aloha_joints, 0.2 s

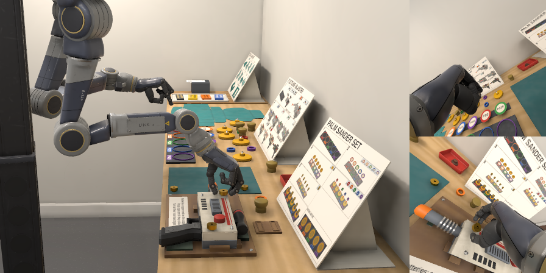R joints 39 -7 -37 96 -12 -55 14, 445 -216 62, -1 1 -100, 97 -25 -1, 31, tips 14 24 124, 24 69 125, 6 69 125, -10 40 64, -22 39 57. L joints 26 -20 16 112 78 -58 -79, 411 275 219, 62 -16 -76, -74 20 -65, 0, tips 21 -44 80, 17 -48 125, 6 -44 74, -10 -40 66, -22 -39 59. Torso joints 797. Base. Camera -36 -1525 614, 30 92 -27, 95 -30 1
[0.454, -0.352, 0.281, 1.958, 1.370, -1.005, -1.371, 0.00, 0.021, -0.044, 0.080, 0.017, -0.048, 0.125, 0.006, -0.044, 0.074, -0.010, -0.040, 0.066, -0.022, -0.039, 0.059, 0.688, -0.118, -0.638, 1.673, -0.208, -0.959, 0.240, 0.32, 0.014, 0.024, 0.124, 0.024, 0.069, 0.125, 0.006, 0.069, 0.125, -0.010, 0.040, 0.064, -0.022, 0.039, 0.057, 0.797, 0.000, 0.000, 0.000]

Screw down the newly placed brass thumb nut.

[0.454, -0.351, 0.281, 1.958, 1.369, -1.005, -1.371, 0.00, 0.021, -0.044, 0.081, 0.017, -0.048, 0.124, 0.006, -0.044, 0.075, -0.010, -0.040, 0.066, -0.022, -0.039, 0.060, 0.687, -0.096, -0.508, 1.662, 0.153, -0.961, -0.339, 0.32, 0.015, 0.024, 0.125, 0.024, 0.069, 0.125, 0.006, 0.069, 0.126, -0.010, 0.040, 0.065, -0.022, 0.039, 0.059, 0.797, 0.000, 0.000, 0.000]
